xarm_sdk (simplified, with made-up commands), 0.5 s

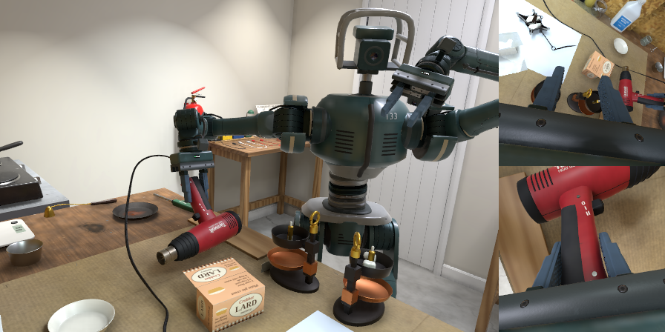R 283 -466 1059, 26 18 -95, 74 -66 7, 44. L 439 -20 1322, 56 -56 -61, -53 -81 25, 45. Base. Camera 1201 -262 1394, -97 -7 -25, -8 100 5
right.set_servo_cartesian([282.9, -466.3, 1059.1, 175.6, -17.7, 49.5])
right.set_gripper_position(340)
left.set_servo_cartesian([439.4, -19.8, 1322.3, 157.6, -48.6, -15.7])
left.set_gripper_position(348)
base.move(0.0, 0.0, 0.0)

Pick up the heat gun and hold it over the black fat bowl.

right.set_servo_cartesian([283.7, -465.7, 1075.3, 175.2, -18.1, 49.7])
right.set_gripper_position(265)
left.set_servo_cartesian([438.8, -19.3, 1322.5, 157.6, -48.6, -15.7])
base.move(-0.1, 0.0, 0.0)
